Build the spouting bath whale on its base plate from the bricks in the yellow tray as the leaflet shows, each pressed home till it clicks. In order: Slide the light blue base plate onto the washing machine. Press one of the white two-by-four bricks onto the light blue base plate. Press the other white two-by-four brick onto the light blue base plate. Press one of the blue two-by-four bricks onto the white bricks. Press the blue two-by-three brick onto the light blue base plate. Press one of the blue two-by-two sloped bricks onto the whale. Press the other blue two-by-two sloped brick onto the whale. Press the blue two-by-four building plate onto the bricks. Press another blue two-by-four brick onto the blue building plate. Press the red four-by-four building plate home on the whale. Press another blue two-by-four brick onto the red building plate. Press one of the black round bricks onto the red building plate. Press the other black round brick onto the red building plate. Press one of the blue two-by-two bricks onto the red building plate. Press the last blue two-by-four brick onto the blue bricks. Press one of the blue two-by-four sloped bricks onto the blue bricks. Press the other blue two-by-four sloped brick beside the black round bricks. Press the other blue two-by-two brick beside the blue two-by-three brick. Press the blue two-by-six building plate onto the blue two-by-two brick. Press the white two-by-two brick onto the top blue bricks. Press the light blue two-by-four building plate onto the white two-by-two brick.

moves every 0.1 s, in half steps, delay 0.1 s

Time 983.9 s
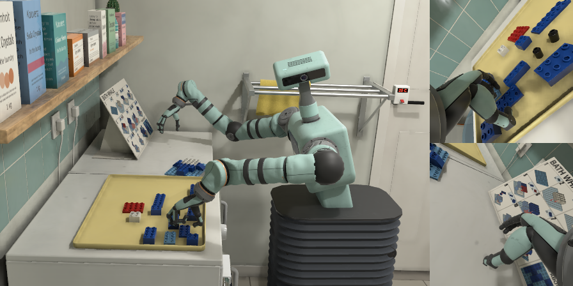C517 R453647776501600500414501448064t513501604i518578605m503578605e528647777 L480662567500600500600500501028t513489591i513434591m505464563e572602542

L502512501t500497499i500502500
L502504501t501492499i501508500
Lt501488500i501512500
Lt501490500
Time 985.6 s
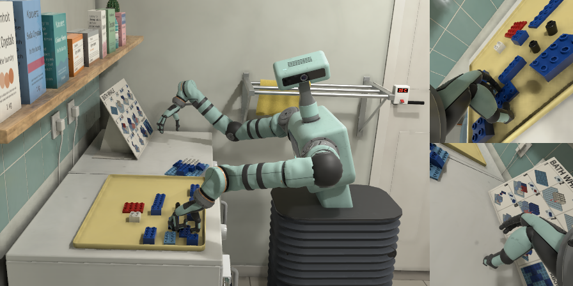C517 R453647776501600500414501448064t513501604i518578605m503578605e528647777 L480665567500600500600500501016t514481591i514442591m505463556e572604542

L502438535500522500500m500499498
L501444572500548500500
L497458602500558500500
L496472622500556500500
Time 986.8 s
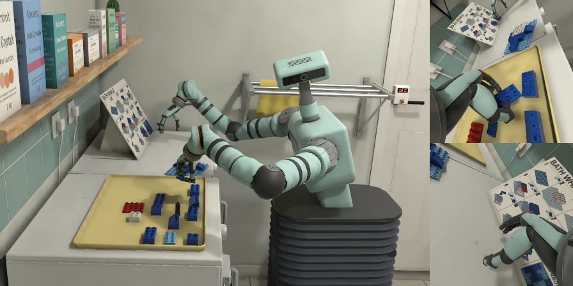C517 R453647776501600500414501448064t513501604i518578605m503578605e528646777 L478649632500600499558499418017t514481591i514442591m505462553e535619557

L499498630502546501500
L500502628502548501500
L498504627502548501500
L497506629502550501500
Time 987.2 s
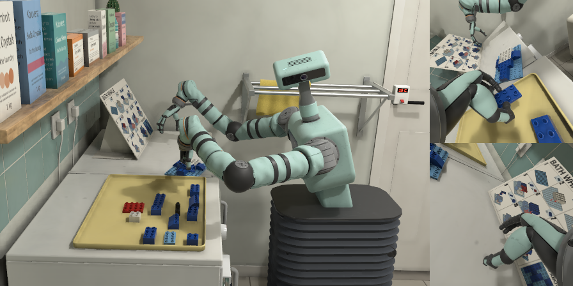C517 R453647776501600500414501448064t513501604i518578605m503578605e528646777 L477649661500600499524499403017t514481591i514442591m505462553e518623579

L497508624502552501500
L497514615502554501500
L499524582503546504500
L501528546503534504500
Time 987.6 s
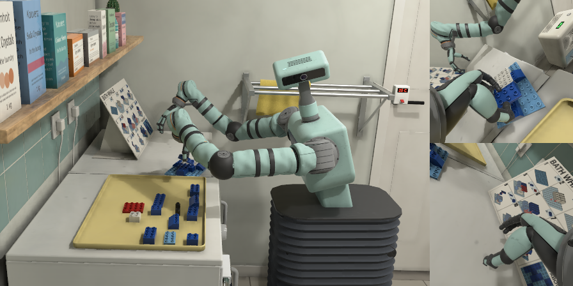C517 R453647776501600500414501448064t513501604i518578605m503578605e528646777 L476652689501600499484499401017t515481591i514442591m505462553e509625608

L501520516502518501500
hold
Lt499493497i501508498
hold
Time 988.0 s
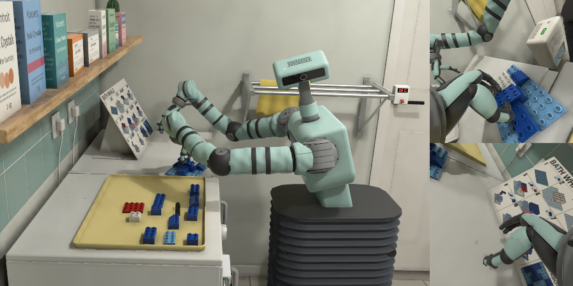C517 R453647776501600500414501448064t513501604i518578605m503578605e528646777 L476656696500600500467500405017t515481591i514442591m505462553e509627618

hold
hold
hold
L503496495
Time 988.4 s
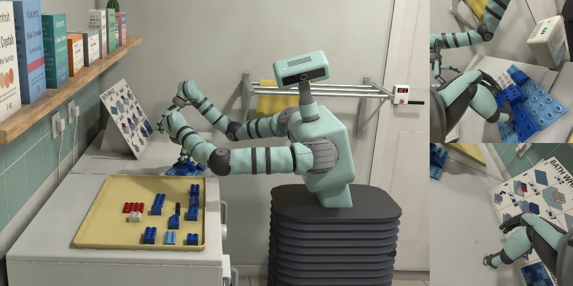C517 R453647776501600500414501448064t513501604i518578605m503578605e528646777 L476656696500600500468500405016t514481591i514442592m505462553e509627618

hold
hold
L502498496
hold
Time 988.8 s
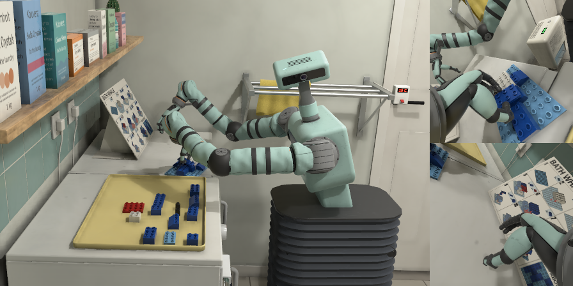C517 R453647776501600500414501448064t513501604i518578605m503578605e528646777 L476656695500600500468500405016t514481591i514442592m505462553e509627617

L504500497501502498500
L504504497502502492500
L502506496504502488500
hold
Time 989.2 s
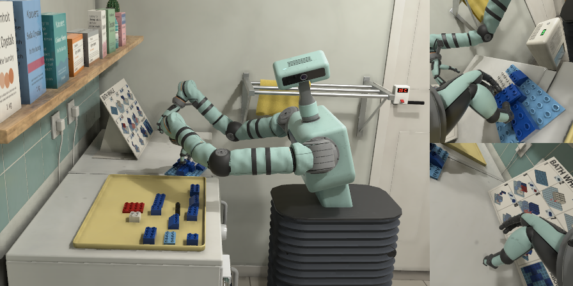C517 R453647776501600500414501448064t513501604i518578605m503578605e528646777 L476657695503600500467501406016t514481591i514442592m505462553e509628618

L504500497
L504502497
L503502499
L501500503
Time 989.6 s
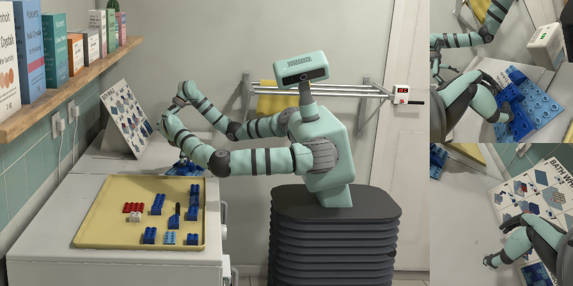C517 R453647776501600500414501448064t513501604i518578605m503578605e528646777 L476658695506600502467503406016t514481591i514442592m505462553e509629618

L499498502
L498498495
L503498490
L507498490
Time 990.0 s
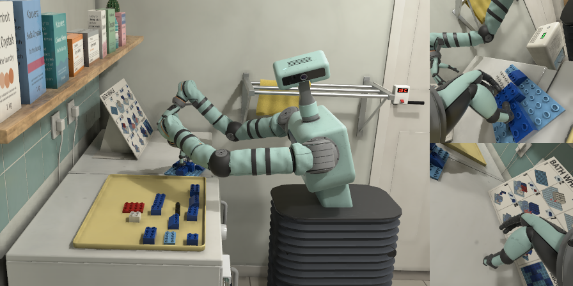C517 R453647776501600500414501448064t513501604i518578605m503578605e528646777 L475658695506600502467503406016t514481591i514442592m505462553e509629619

L507498495
L509498500i502509496
L506498505
L504498506
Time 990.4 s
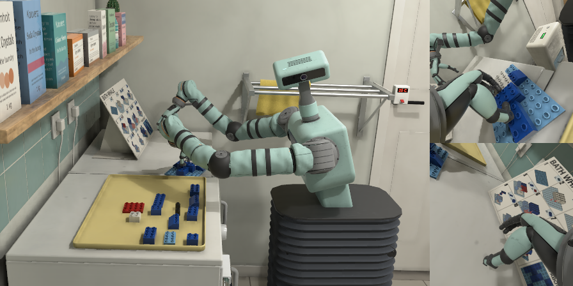C517 R453647776501600500414501448064t513501604i518578605m503578605e528646777 L476658694506600502467503406016t513481591i514442592m505462553e509629618

L502498505
hold
hold
hold
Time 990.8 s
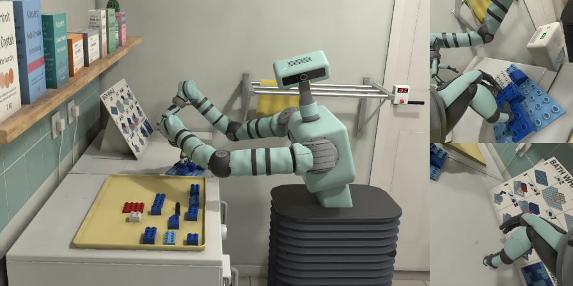C517 R453647776501600500414501448064t513501604i518578605m503578605e528646777 L476659696506600501467503406016t514481591i515442592m505462553e509629619

L503496499t500497499i500505498
Lt500499500i500501500
Lt500501500i500499500
Lt500502500i500498500
L502496496t500503500i500497500
L502494496t499505500i499494500m500501502
L504488497i499494499m500500505
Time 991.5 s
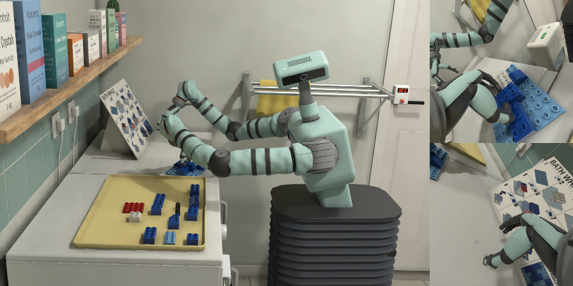C517 R453647776501600500414501448064t513501604i518578605m503578605e528646777 L476658696506600502467503406020t513483591i514439592m505462553e509629619

L504480497t500503500m500500505
L503472499m500500505
L503468499m500500505
L504478497
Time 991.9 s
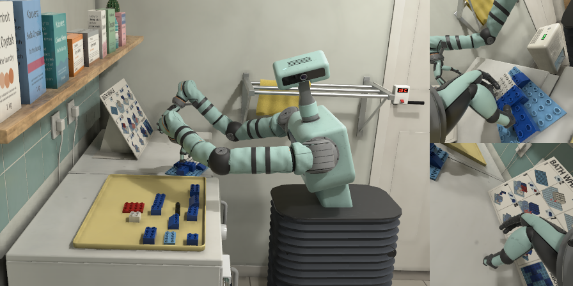C517 R453647776501600500414501448064t513501604i518578605m503578605e528646777 L476654696506600502467503406026t513487591i514434591m505463559e509627619

L504490497
Lm500500501
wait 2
Lt500501502i499498504
Lt501507510i499490511
Lt501515513i499482513
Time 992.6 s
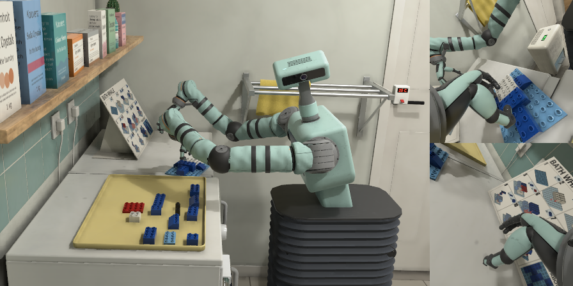C517 R453647776501600500414501448064t513501604i518578605m503578605e528646777 L476652696506600502467503406027t513487591i513433592m505463562e509625620

Lt501521509i500481507
Lt501517503
Lt499509500i501496499
hold
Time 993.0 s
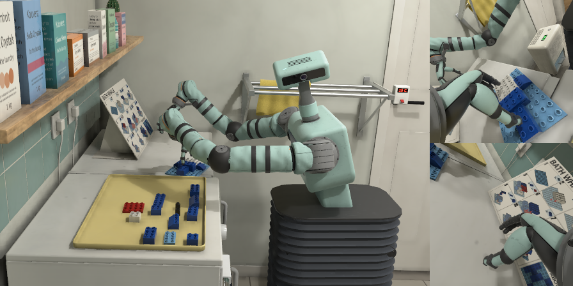C517 R453647776501600500414501448064t513501604i518578605m503578605e528646777 L476652696506600502467503406056t515507604i512413605m505463562e509625620

Lt498501500
hold
L502496496500496500500t499493501i500503501
L499496497499474502500t500489501i500509501
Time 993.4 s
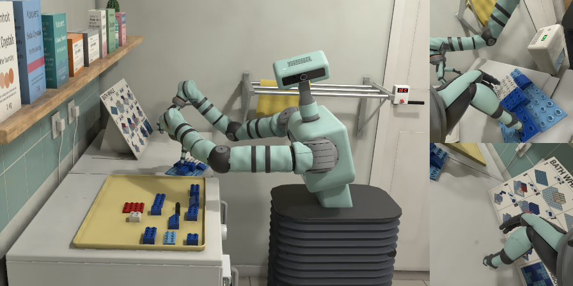C517 R453647776501600500414501448064t513501604i518578605m503578605e528646777 L476652696506600502467503406061t513510603i513411604m505463562e509625620

L497496501499452502500t500488501i500511501
L496496500499444502500t500488500i500512500
L496498500499442502500t500489500i500512500
L496498500499442502500t500488500i500513500
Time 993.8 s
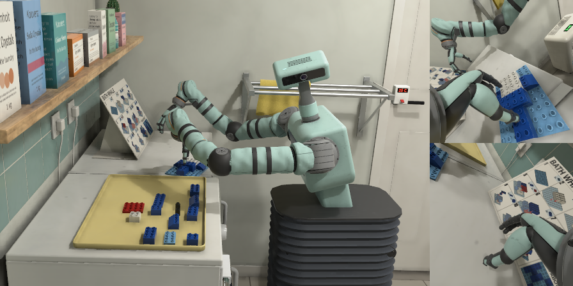C517 R453647776501600500414501448064t513501604i518578605m503578605e528646777 L475652696504600502496502400042t513498605i513423605m505463562e509625613

L496496500499442502500t500495500i500505500
L496496500499442502500t500499500i500501500
L496496500499442502500t500498500i500503500
L496496500497442501500
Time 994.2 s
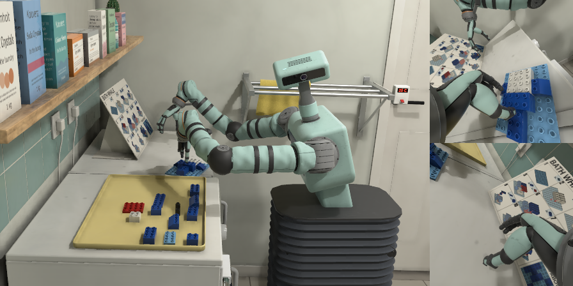C517 R453647776501600500414501448064t513501604i518578605m503578605e528646777 L473653697502600502540501409028t513488605i513432605m505463562e509621607

L495496502497442501500t500499500i500502500
L495496502499442502500t500493499i500507499m500500499
L496496500499442502500t500498500i500502500m500501500
L496496500499442502500t500493499i500507499m500500499
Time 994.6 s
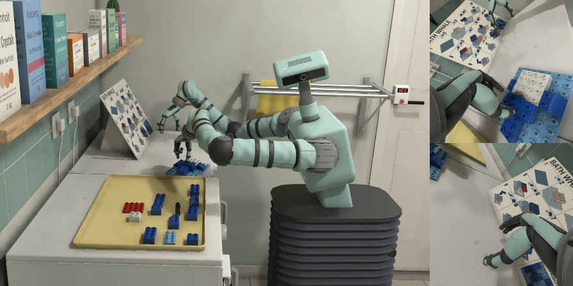C517 R453647776501600500414501448064t513501604i518578605m503578605e528646777 L472652697501600501576500435024t513486605i513436605m505463562e509614610

L496496500499446502500t500502500i500497500m500500501
L500496500499466502500
L503496499i500496501
hold
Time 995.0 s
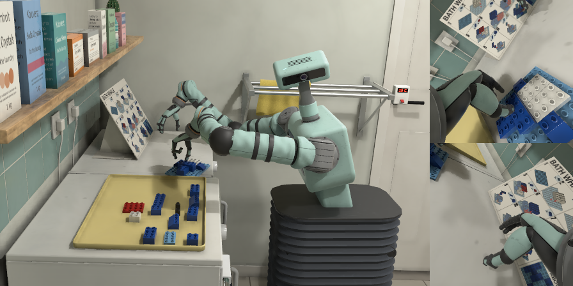C517 R453647776501600500414501448064t513501604i518578605m503578605e528646777 L470652698500600500594501467021t513484604i513438605m505463562e509608616

hold
L503504499
L503512499
L501518498
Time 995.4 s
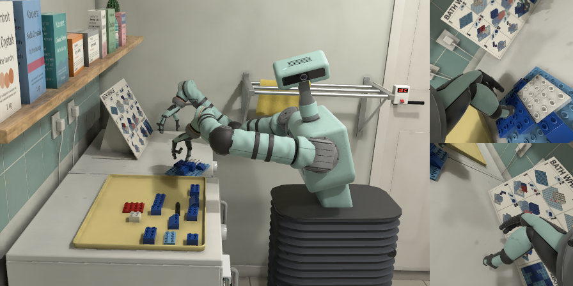C517 R453647776501600500414501448064t513501604i518578605m503578605e528646777 L470653698499600500594501467023t513485604i513436606m505463562e509609616

L501522498
L502524496e498510504
L502528496e498512504
L499526497t500502501
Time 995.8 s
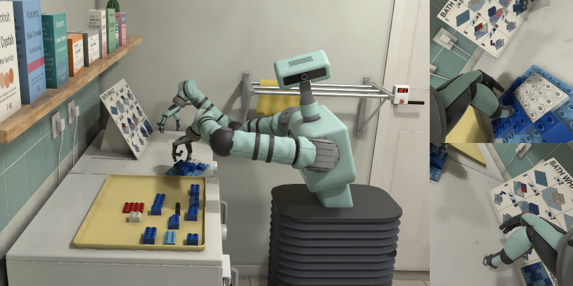C517 R454647776500600500414500448064t513501604i518578605m503578605e528646777 L471656698500600500594500467022t513484604i513436606m505463562e509610616

hold
L497524496499498502500t501503502
Lt501504502
L499524497
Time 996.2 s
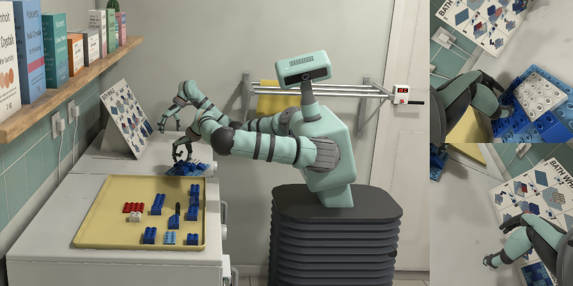C517 R454647776501600500414500448064t513501604i518578605m503578605e528646776 L471656698501600500594499467021t512484603i513436606m505463562e509610617

L499522497
L501506498t501504502
L500488496
L499470488
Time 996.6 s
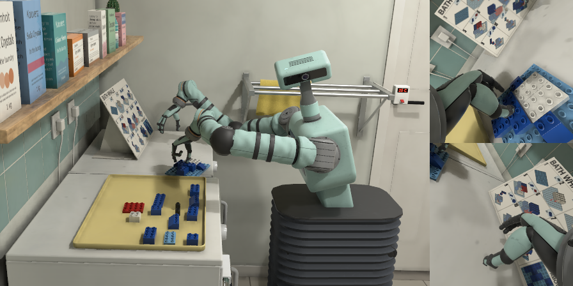C517 R453648776501600500414501448064t513501604i518578605m503578605e528646776 L470655698502600500595498468022t513484604i513436606m505463562e509609617

L503456472500496504500
L501458436501494503500t499499499
L494472401502492501500t499498499
L488484382500490500500t499498499
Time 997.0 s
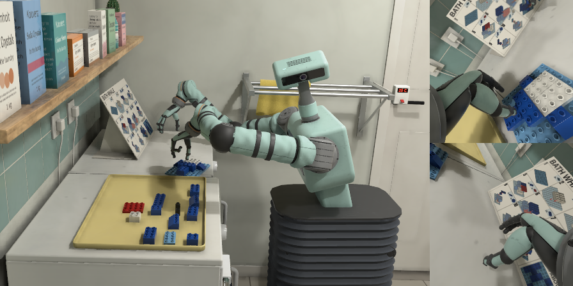C517 R453647776501600500414500448064t513501604i518578605m503578605e528646777 L470649691500600500595500470026t513488606i513436606m505463562e510605610

L488488377498492499500
L490492378499492497500
L490492378499492497500
L490494378498494499500
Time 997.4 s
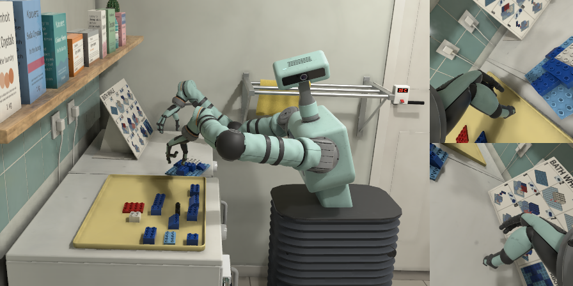C517 R453647776501600500414501448064t513501604i518578605m503578605e528646777 L467646665499600501597501476024t513486605i513436606m505463562e515604588

L488496377500494500500
L488496377500492500500
L488496377498492499500
L490498378498492499500
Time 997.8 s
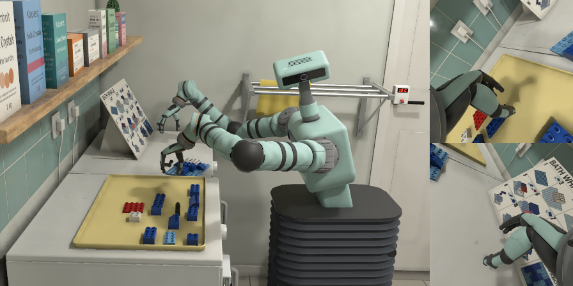C517 R453647776501600500414501448064t513501604i518578605m503578605e528646777 L464646638499600501598501481024t513486605i513436606m505463562e526605568

L489498380498492499500
L489500380500494500500
L491502381500494500500
L491502381498492499500
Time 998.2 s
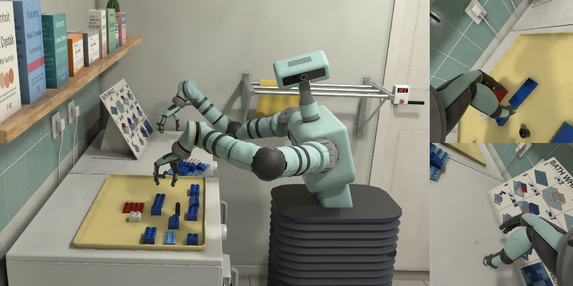C517 R453647776501600500414501448064t513501604i518578605m503578605e528646777 L462646611500600500599501487024t513486605i513436606m505463562e539606556

L489502380498492499500
L488504382500492500500
L490508383500492500500
L491510385499492502500e517502488
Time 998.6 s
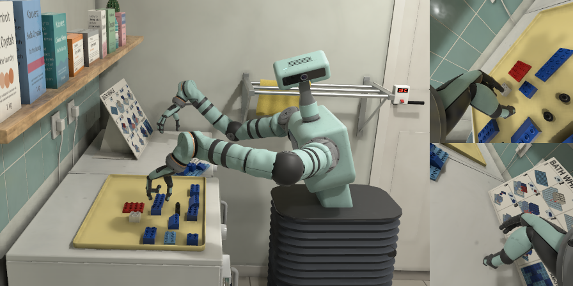C517 R453647776501600500414501448064t513501604i518578605m503578605e528646777 L459647585500600500600500492024t513486605i513436606m505463562e549606549

L492514393499490502500e513504496
L496524424498492499500e502508496
L499530459498494499500
L499518484
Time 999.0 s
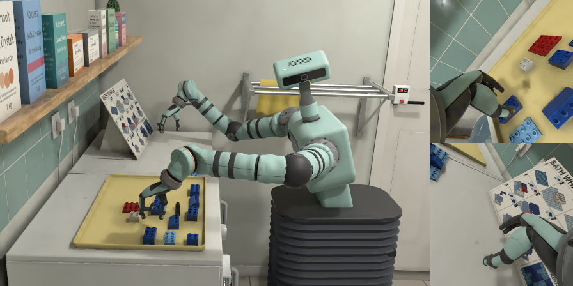C517 R453647776501600500414501448064t513501604i518578605m503578605e528646777 L457651562500600501600500498024t513486605i513436606m505463562e553607547

L502504496
hold
hold
hold
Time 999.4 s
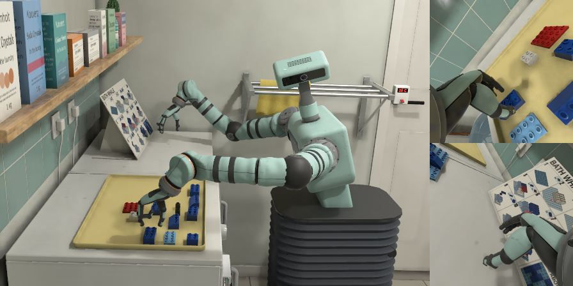C517 R453647776501600500414501448064t513501604i518578605m503578605e528646777 L457654560500600500600500500024t513486605i513436606m505463562e553608547

hold
L501496503
L502496505
hold
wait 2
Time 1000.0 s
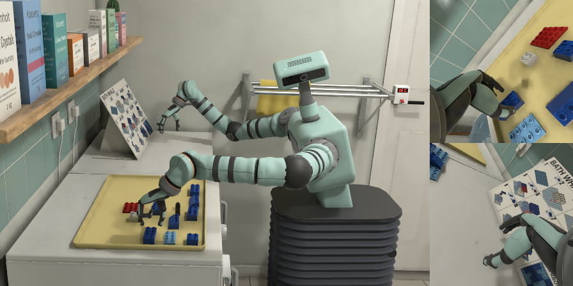C517 R453647776501600500414501448064t513501604i518578605m503578605e528646777 L457654560500600500600500500024t513486605i513436606m505463562e553608547

L502508501
L501520503
L501522503
L502518501
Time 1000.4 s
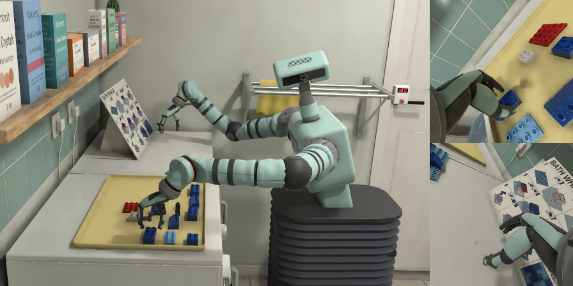C517 R453647776501600500414501448064t513501604i518578605m503578605e528646777 L457657561500600500600500500024t513486605i513436606m505463562e553608547

L503512499
Lt500497500i500504500
L502498501t500491500i500506500
Lt500495500i500506500
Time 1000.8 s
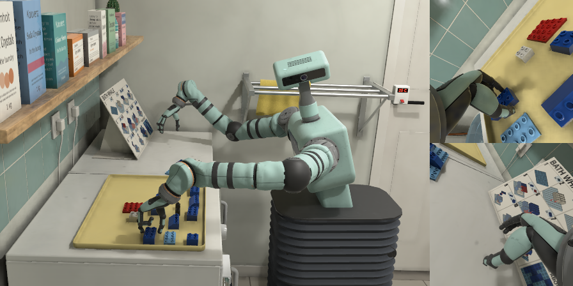C517 R453647776501600500414501448064t513501604i518578605m503578605e528646777 L457660561500600500600500500022t513485605i513438606m505463562e553610547

Lt500495500i500506500
Lt500497499i500505499
Lt501491498i501510498m500500498
Lt501485496i502515496m500500497
Lt501484496i502515496
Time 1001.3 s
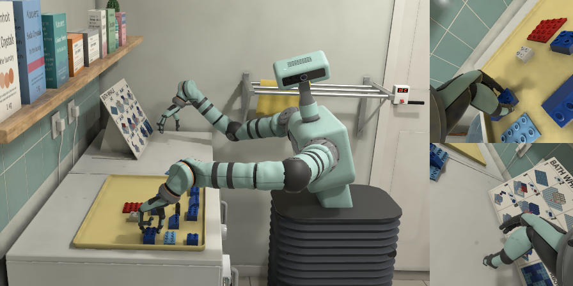C517 R453647776501600500414501448064t513501604i518578605m503578605e528646777 L457660561500600500600500500016t513481605i513441606m505463561e553610547

Lt501483496i502516495m500500497
Li502517495m500500497
hold
Lm500500497
L502492501
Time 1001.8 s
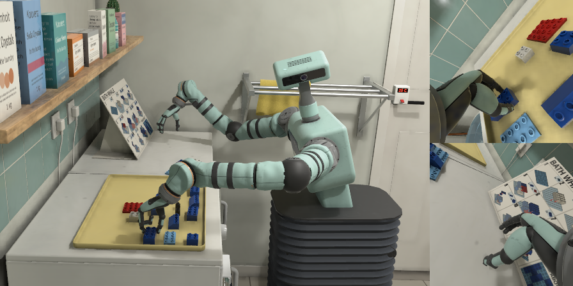C517 R453647776501600500414501448064t513501604i518578605m503578605e528646777 L457660561500600500600500500016t512481605i512442605m505463557e553610547

L502474501
L502454505m500500498
L494444530500498500500
L482444562
